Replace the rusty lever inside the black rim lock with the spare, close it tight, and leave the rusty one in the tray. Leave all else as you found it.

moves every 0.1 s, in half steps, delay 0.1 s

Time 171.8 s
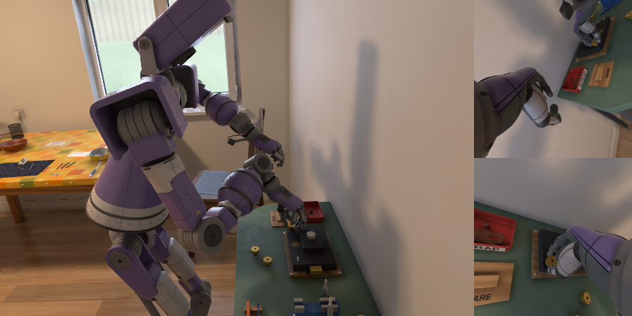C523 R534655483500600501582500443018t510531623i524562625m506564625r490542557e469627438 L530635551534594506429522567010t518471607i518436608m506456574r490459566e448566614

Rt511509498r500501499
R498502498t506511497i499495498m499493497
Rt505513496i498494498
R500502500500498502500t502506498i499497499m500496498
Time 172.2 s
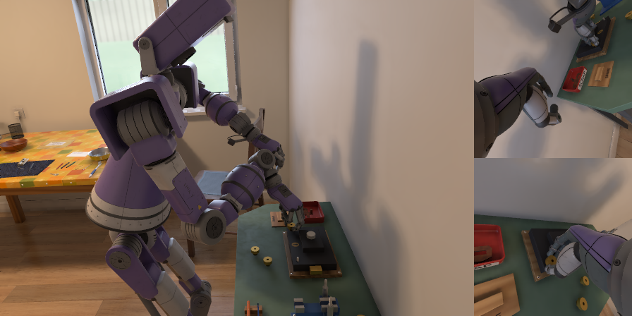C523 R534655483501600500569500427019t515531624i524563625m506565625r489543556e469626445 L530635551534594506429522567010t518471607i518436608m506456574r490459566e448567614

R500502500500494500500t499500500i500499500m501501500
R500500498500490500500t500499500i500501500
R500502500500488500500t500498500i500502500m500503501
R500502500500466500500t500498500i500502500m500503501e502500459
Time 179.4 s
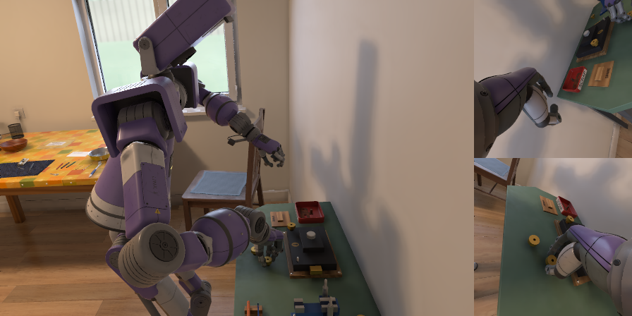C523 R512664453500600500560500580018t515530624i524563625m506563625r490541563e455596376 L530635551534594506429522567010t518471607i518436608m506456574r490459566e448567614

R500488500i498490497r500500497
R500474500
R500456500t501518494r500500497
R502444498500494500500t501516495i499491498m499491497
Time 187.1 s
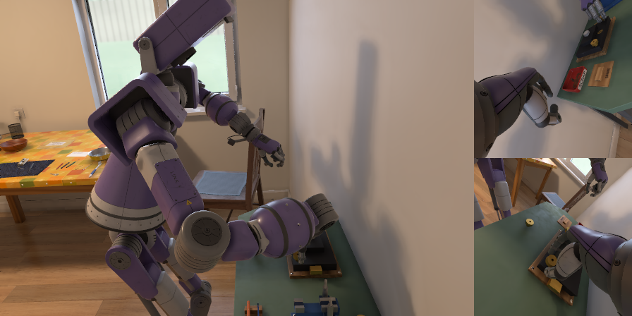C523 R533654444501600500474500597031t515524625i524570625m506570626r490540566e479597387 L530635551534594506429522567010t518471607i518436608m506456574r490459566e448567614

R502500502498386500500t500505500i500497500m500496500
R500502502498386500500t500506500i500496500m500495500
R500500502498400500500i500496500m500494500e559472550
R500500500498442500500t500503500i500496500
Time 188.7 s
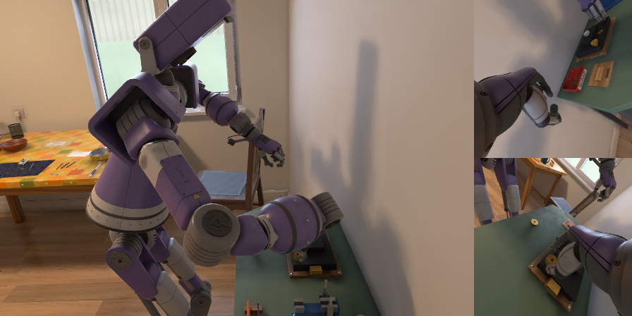C523 R533654444500600499483501599018t514531624i524565625m506563625r490541558e479594384 L530635551534594506429522567010t518471607i518436608m506456574r490459566e448567614

R496500501500610500500t503516495r500501499e429496465
R496500503502606498500t503519494i498490497m500491497e424532492
R497500505502606498500r500501499e415578528
R497500505502614498500t504520493r499501499e421598555
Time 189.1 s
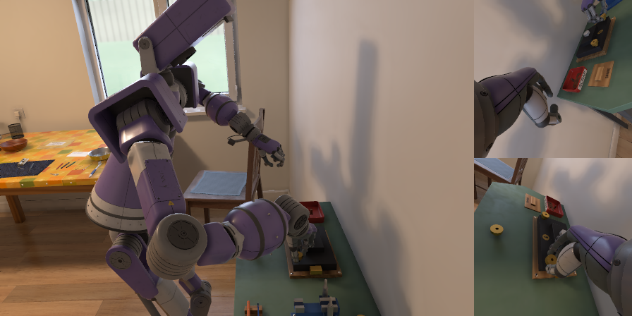C523 R533654444499600499558501582018t514531624i524565625m506563625r490542557e464595378 L530635551534594506429522567010t518471607i518436608m506456574r490459566e448567614

R498500502502616498500
R500500502500620498500t505519494
R500498502500618498500
R500498502500618498500
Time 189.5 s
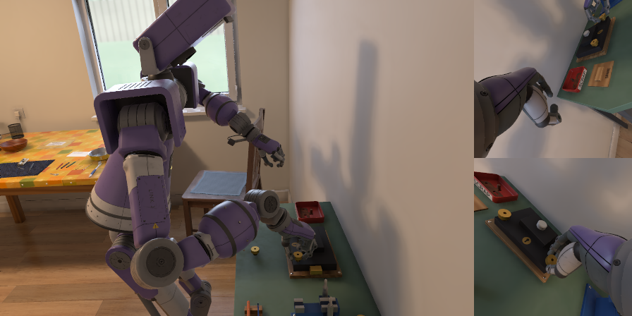C523 R532654444499600500599501514018t514531624i524564625m506563625r489543556e451614392 L530635551534594506429522567010t518471607i518436608m506456574r490459566e448567614

R502500502500620498500t504518495i499492498m500493498
R502500502498616500500t503514496i499494498m500495498
R502498502498618500500t501506498i500498499m500498499e547528635
R502500502498610500500t500500499i500501500m500501500
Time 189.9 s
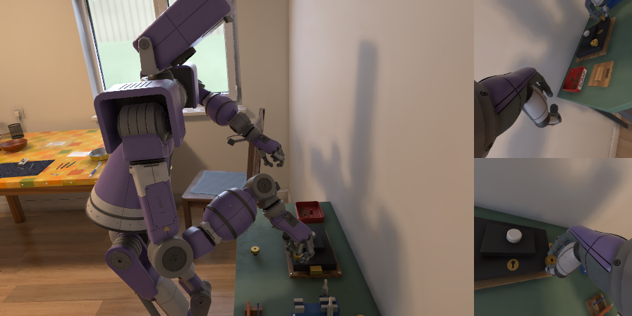C523 R532654444500600501576501435018t515530624i524564625m506562625r489543556e453628421 L530635551534594506429522567010t518471607i518436608m506456574r490459566e448567614

R502498502498576500500t500499500i500502500m500501500
R502498502498528500500i500503500m500502500
R500498500500466498500t501499500i500503500m500502500
R500498498500416498500t501497500i500504501m500504500
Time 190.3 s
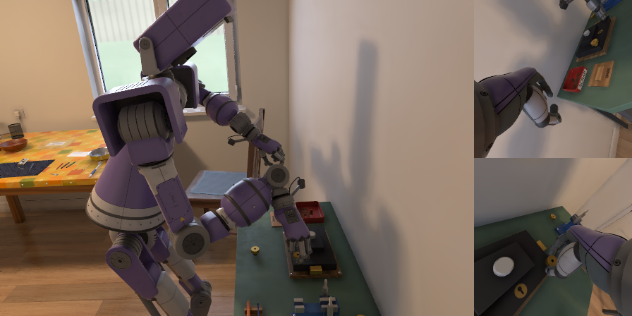C523 R533654444500600500533500406023t514528624i524566625m506565625r489543556e460629437 L530635551534594506429522567010t518471607i518436608m506456574r490459566e448567614

R498498498500392500500i500501500e453486381
R498498498500386500500t500497500i500499500
R500500500500384500500i500499500m500501500r500499504
R500500500500382500500i500501500m500501500r500499505
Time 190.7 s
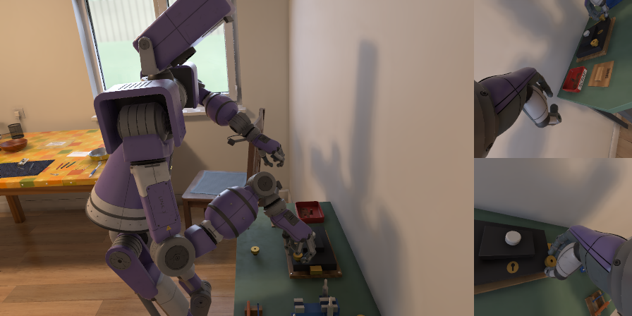C523 R533654444500600500585500448029t515525624i524568625m506568625r489543556e451627416 L530635551534594506429522567010t518471607i518436608m506456574r490459566e448566614

R500498500502382500500r501499505
R498498500502384502500i500501500r501499505
R500498498502386502500r500499505
R502498498502388502500r500499504
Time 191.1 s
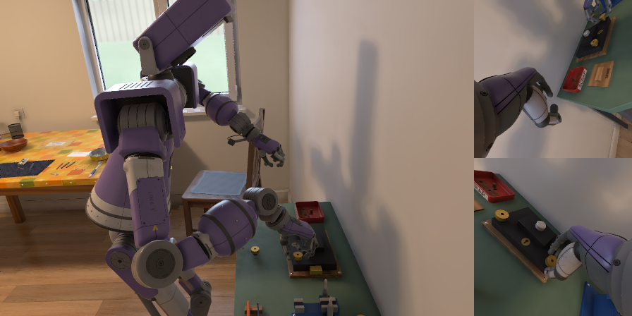C523 R532654444500600499595501530030t515524624i524569625m506569625r490541562e451612390 L530635551534594506429522567010t518471607i518436608m506456574r490459566e448567614

R504498497504390499500e570414448
R504498497504394499500e575432473
R505498493502394500500
R504498499502390502500
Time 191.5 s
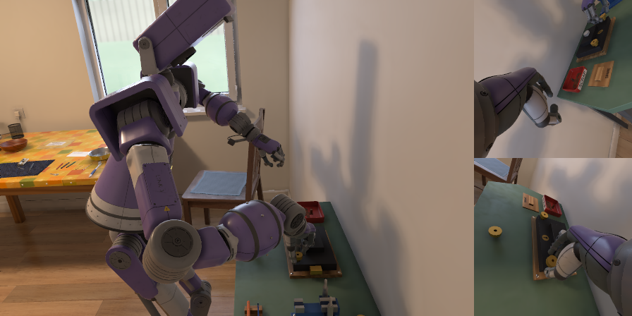C523 R532654444500600499545501589031t515524624i524569625m506569625r490540566e465595379 L530635551534594506429522567010t518471607i518436608m506456574r490459566e448567614

R503498504502386502500
R503498504502384502500
R502498502500386502500
R502498502500382500500i500501500m501500500
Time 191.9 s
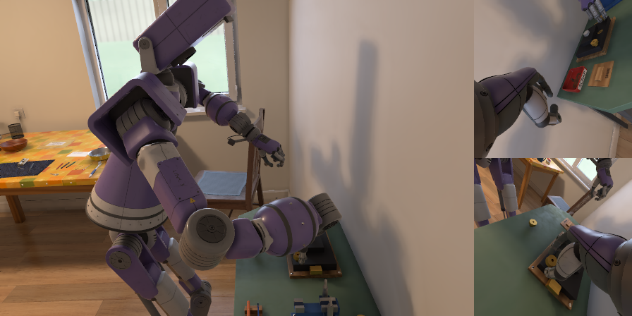C523 R533654444500600500467500594031t515524624i524569625m506569625r490540566e481596388 L530635551534594506429522567010t518471607i518436608m506456574r490459566e448567614

R502500502498382500500t500505500i500496500m501495500
R500502502498386500500e571474561
R500500502498414500500m500495500
R502498500498460500500t500504500i500496500m500497500e527482519
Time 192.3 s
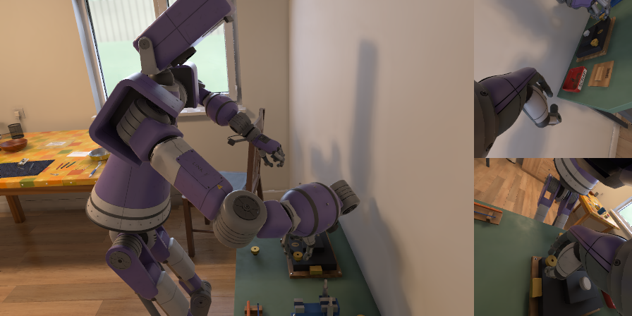C523 R533654444500600501407500537024t515527624i524567625m507566625r490540566e497594402 L530635551534594506429521567010t518471607i518436608m506456574r490459566e448567614

Rt501506498i499498499m499496498
Rt502516495i499494498m499492496r500500497
Rt502521492i498491497m499490495
Rt502519493r500500497
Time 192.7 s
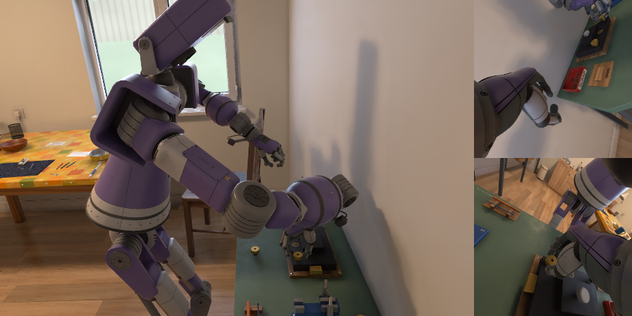C523 R533654444500600500402500520019t515530624i524565625m506564625r490540565e500591404 L530635551534594506429522567010t518471607i518436608m506456574r490459566e448567614

Rt502520493i499490497m500489496r500500497
R500498498
Rr500500497
Rt501519494i498491498m500490496r500501497
